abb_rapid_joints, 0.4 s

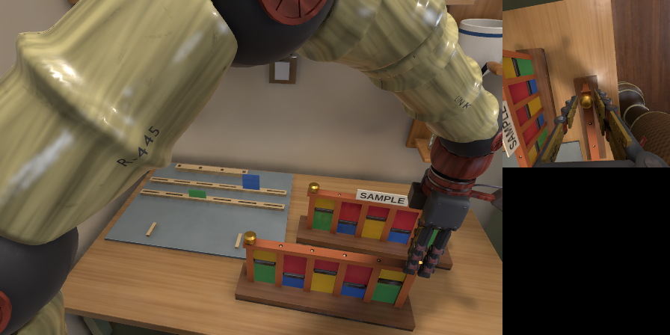R joints 19 17 28 80 -1 55 -132, 618 -204 1001, 0 -1 -100, -92 -40 1, 36. Torso joints 213. Base. Camera 119 -228 1490, 61 55 -57, 66 -75 -2
MoveAbsJ [19.1,17.2,28.0,79.8,-0.5,54.7,-132.4], vmax, fine, tool0;
g_MoveTo 35.8;
Set_torso [212.7];
Set_base [0.0,0.0,0.0];

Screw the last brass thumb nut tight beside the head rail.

MoveAbsJ [19.0,17.1,28.0,80.0,-0.5,54.5,-160.7], vmax, fine, tool0;
g_MoveTo 11.8;
